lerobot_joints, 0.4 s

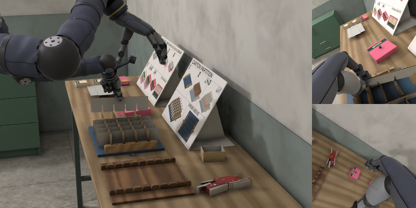R joints 87 27 -66 104 -123 101 -113, 558 -69 463, 0 0 -100, 100 0 0, 96, tips 15 -12 123, 21 106 124, 4 106 125, -13 107 122, -28 104 102. L joints 13 41 0 79 -2 -85 100, 491 622 141, 25 12 -96, 21 -98 -6, 0, tips 15 -39 125, 24 -50 126, 6 -54 125, -10 -43 56, -22 -42 51. Torso joints 854. Base. Camera 509 -1454 789, 6 95 -31, 100 -7 -1
{"right_j1.pos": 87.2, "right_j2.pos": 27.0, "right_j3.pos": -65.9, "right_j4.pos": 104.4, "right_j5.pos": -123.4, "right_j6.pos": 100.9, "right_j7.pos": -113.5, "right_grip.pos": 100, "right_thumb_x.pos": 14.9, "right_thumb_y.pos": -12.0, "right_thumb_z.pos": 123.1, "right_index_x.pos": 21.1, "right_index_y.pos": 105.6, "right_index_z.pos": 124.2, "right_middle_x.pos": 3.9, "right_middle_y.pos": 106.3, "right_middle_z.pos": 125.3, "right_ring_x.pos": -12.6, "right_ring_y.pos": 106.7, "right_ring_z.pos": 121.6, "right_little_x.pos": -28.2, "right_little_y.pos": 104.4, "right_little_z.pos": 102.2, "left_j1.pos": 13.0, "left_j2.pos": 41.0, "left_j3.pos": 0.4, "left_j4.pos": 79.3, "left_j5.pos": -2.1, "left_j6.pos": -84.8, "left_j7.pos": 99.6, "left_grip.pos": 0, "left_thumb_x.pos": 14.7, "left_thumb_y.pos": -38.9, "left_thumb_z.pos": 124.7, "left_index_x.pos": 23.7, "left_index_y.pos": -50.0, "left_index_z.pos": 125.5, "left_middle_x.pos": 6.2, "left_middle_y.pos": -53.6, "left_middle_z.pos": 124.7, "left_ring_x.pos": -9.8, "left_ring_y.pos": -43.1, "left_ring_z.pos": 55.9, "left_little_x.pos": -21.9, "left_little_y.pos": -42.0, "left_little_z.pos": 50.7, "t1.pos": 853.9, "forward.pos": 0.0, "left.pos": 0.0, "turn_left.pos": 0.0}

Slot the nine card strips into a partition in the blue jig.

{"right_j1.pos": 87.2, "right_j2.pos": 27.0, "right_j3.pos": -65.9, "right_j4.pos": 104.5, "right_j5.pos": -123.4, "right_j6.pos": 100.9, "right_j7.pos": -113.4, "right_grip.pos": 100, "right_thumb_x.pos": 14.9, "right_thumb_y.pos": -12.0, "right_thumb_z.pos": 123.1, "right_index_x.pos": 21.1, "right_index_y.pos": 105.6, "right_index_z.pos": 124.3, "right_middle_x.pos": 3.9, "right_middle_y.pos": 106.3, "right_middle_z.pos": 125.3, "right_ring_x.pos": -12.6, "right_ring_y.pos": 106.7, "right_ring_z.pos": 121.6, "right_little_x.pos": -28.2, "right_little_y.pos": 104.3, "right_little_z.pos": 102.2, "left_j1.pos": 15.6, "left_j2.pos": 39.6, "left_j3.pos": 2.1, "left_j4.pos": 77.0, "left_j5.pos": -1.5, "left_j6.pos": -87.9, "left_j7.pos": 101.5, "left_grip.pos": 0, "left_thumb_x.pos": 19.2, "left_thumb_y.pos": -57.9, "left_thumb_z.pos": 117.6, "left_index_x.pos": 22.6, "left_index_y.pos": -45.9, "left_index_z.pos": 123.5, "left_middle_x.pos": 5.6, "left_middle_y.pos": -46.8, "left_middle_z.pos": 121.5, "left_ring_x.pos": -9.9, "left_ring_y.pos": -43.3, "left_ring_z.pos": 55.8, "left_little_x.pos": -21.6, "left_little_y.pos": -42.1, "left_little_z.pos": 50.6, "t1.pos": 853.9, "forward.pos": 0.1, "left.pos": 0.0, "turn_left.pos": 0.0}
